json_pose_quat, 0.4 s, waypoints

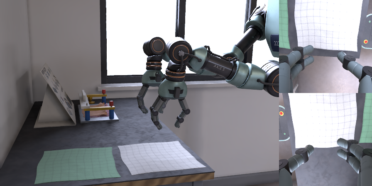R 625 -87 153, 5 17 -98, 100 2 5, 45, tips 0 -31 145, 12 30 147, -12 31 147. L 624 95 153, 5 -17 -98, -100 -2 -5, 45, tips 0 32 146, 12 -31 147, -12 -30 147. Base. Camera 906 947 426, -21 -96 -19, -98 21 1
{"right": {"position": [0.625, -0.087, 0.153], "rotation": [0.042, -0.696, -0.713, -0.077], "gripper": 0.045, "thumb": [0.000, -0.031, 0.145], "index": [0.012, 0.030, 0.147], "middle": [-0.012, 0.031, 0.147]}, "left": {"position": [0.624, 0.095, 0.153], "rotation": [0.042, 0.710, -0.699, 0.078], "gripper": 0.045, "thumb": [0.000, 0.032, 0.146], "index": [0.012, -0.031, 0.147], "middle": [-0.012, -0.030, 0.147]}, "base": [0.000, 0.000, 0.000]}

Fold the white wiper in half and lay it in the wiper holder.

{"right": {"position": [0.628, -0.101, 0.074], "rotation": [0.025, -0.697, -0.715, -0.041], "thumb": [0.000, -0.032, 0.145], "index": [0.012, 0.031, 0.147]}, "left": {"position": [0.626, 0.086, 0.074], "rotation": [0.023, 0.711, -0.701, 0.044]}}
